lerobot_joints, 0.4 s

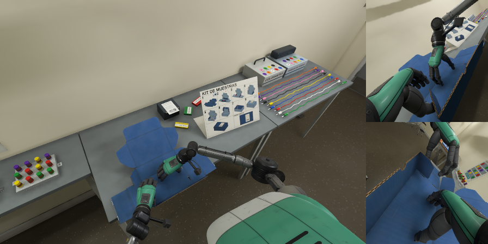R joints 63 32 -63 85 80 -60 -48, 548 -32 816, 16 0 -99, 9 100 1, 87, tips 15 -4 124, 21 98 125, 4 97 125, -12 98 122, -28 98 106. L joints 31 59 -46 126 20 -30 38, 491 89 874, 42 -29 -86, -70 51 -51, 50, tips 15 -14 124, 21 -79 125, 4 -79 125, -13 -80 122, -27 -82 109. Torso joints 227. Base. Camera 114 196 1752, 57 -38 -73, -53 -85 3
{"right_j1.pos": 63.3, "right_j2.pos": 31.6, "right_j3.pos": -63.0, "right_j4.pos": 84.5, "right_j5.pos": 80.4, "right_j6.pos": -59.6, "right_j7.pos": -47.9, "right_grip.pos": 90, "right_thumb_x.pos": 15.0, "right_thumb_y.pos": -4.5, "right_thumb_z.pos": 124.2, "right_index_x.pos": 21.0, "right_index_y.pos": 97.6, "right_index_z.pos": 125.4, "right_middle_x.pos": 4.0, "right_middle_y.pos": 96.7, "right_middle_z.pos": 125.0, "right_ring_x.pos": -12.4, "right_ring_y.pos": 97.6, "right_ring_z.pos": 121.6, "right_little_x.pos": -28.2, "right_little_y.pos": 97.6, "right_little_z.pos": 105.8, "left_j1.pos": 30.6, "left_j2.pos": 59.1, "left_j3.pos": -46.3, "left_j4.pos": 126.1, "left_j5.pos": 20.5, "left_j6.pos": -29.9, "left_j7.pos": 38.0, "left_grip.pos": 52, "left_thumb_x.pos": 15.4, "left_thumb_y.pos": -14.3, "left_thumb_z.pos": 124.0, "left_index_x.pos": 20.9, "left_index_y.pos": -79.1, "left_index_z.pos": 125.2, "left_middle_x.pos": 3.6, "left_middle_y.pos": -79.4, "left_middle_z.pos": 125.4, "left_ring_x.pos": -12.8, "left_ring_y.pos": -79.9, "left_ring_z.pos": 121.7, "left_little_x.pos": -27.2, "left_little_y.pos": -81.7, "left_little_z.pos": 109.4, "t1.pos": 227.1, "forward.pos": 0.0, "left.pos": 0.0, "turn_left.pos": 0.0}

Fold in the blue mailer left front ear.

{"right_j1.pos": 61.6, "right_j2.pos": 31.4, "right_j3.pos": -63.0, "right_j4.pos": 82.8, "right_j5.pos": 81.4, "right_j6.pos": -58.1, "right_j7.pos": -50.4, "right_grip.pos": 75, "right_thumb_x.pos": 19.0, "right_thumb_y.pos": 11.0, "right_thumb_z.pos": 126.2, "right_index_x.pos": 22.0, "right_index_y.pos": 91.2, "right_index_z.pos": 125.9, "right_middle_x.pos": 4.0, "right_middle_y.pos": 96.5, "right_middle_z.pos": 125.0, "right_ring_x.pos": -12.5, "right_ring_y.pos": 97.5, "right_ring_z.pos": 121.6, "right_little_x.pos": -28.2, "right_little_y.pos": 97.5, "right_little_z.pos": 105.9, "left_j1.pos": 29.4, "left_j2.pos": 59.3, "left_j3.pos": -45.0, "left_j4.pos": 126.2, "left_j5.pos": 19.4, "left_j6.pos": -29.9, "left_j7.pos": 39.1, "left_grip.pos": 54, "left_thumb_x.pos": 16.8, "left_thumb_y.pos": -12.6, "left_thumb_z.pos": 124.4, "left_index_x.pos": 20.9, "left_index_y.pos": -82.2, "left_index_z.pos": 125.2, "left_middle_x.pos": 3.6, "left_middle_y.pos": -82.4, "left_middle_z.pos": 125.3, "left_ring_x.pos": -12.8, "left_ring_y.pos": -82.8, "left_ring_z.pos": 121.7, "left_little_x.pos": -27.2, "left_little_y.pos": -84.7, "left_little_z.pos": 109.4, "t1.pos": 226.3, "forward.pos": -0.1, "left.pos": 0.0, "turn_left.pos": 0.0}
